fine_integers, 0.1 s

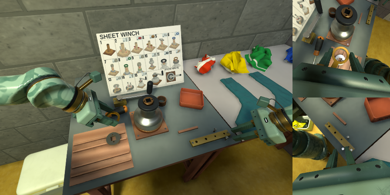R 469 -292 840, 8 57 -82, 99 -14 -1, 24. L 451 154 914, 28 -50 -82, -86 -50 1, 52. Base. Head 6 46. Camera 180 8 1294, 70 7 -72, 10 -100 0
46916,-29195,84017,-20169,-17401,-6358,2389,45059,15372,91402,23740,-13572,7421,5213,0,0,0,996,7969

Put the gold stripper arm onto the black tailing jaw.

46930,-29207,84007,-20168,-17399,-6359,2389,45834,14275,92210,25096,-11722,7842,4303,-3,-4,-1,1021,7975
